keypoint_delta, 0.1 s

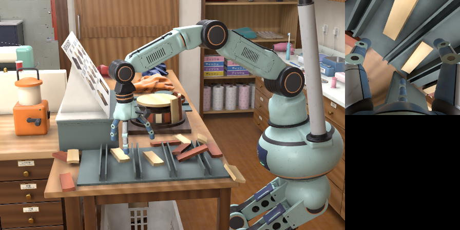R -147 571 1511, 9 100 4, -91 10 -41, 142, tips 0 -80 147, 68 39 146, -69 40 147. Base. Camera 633, 0 30 95, 100 0 0

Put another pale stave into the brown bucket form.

R499505500496501498504500502t500500499i500500500m500500500 B500500500
